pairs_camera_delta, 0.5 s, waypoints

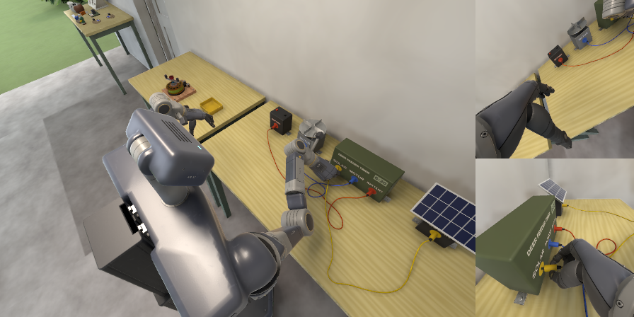R 432 55 1022, 63 17 76, 53 62 -58, 0, tips 12 39 123, 19 62 126, 7 45 63, -10 43 56, -22 42 51. L -160 -122 1027, 12 63 77, -78 54 -32, 96, tips 15 12 123, 21 -106 124, 4 -106 125, -13 -107 122, -28 -104 102. Base. Camera 925, -12 -63 -77

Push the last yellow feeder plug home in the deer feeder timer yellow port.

R: position x=-5 y=+0 z=+0 rotation rx=+0.2 ry=-0.2 rz=-0.5 thumb thumb_x=+8 thumb_y=+20 thumb_z=-8 index index_x=+1 index_y=-25 index_z=-10 middle middle_x=+0 middle_y=+0 middle_z=+0 ring ring_x=+0 ring_y=+0 ring_z=+0 little little_x=+0 little_y=+0 little_z=+0 | L: position x=+0 y=+0 z=+0 | base forward=+0 left=+0 turn_left=+0.1
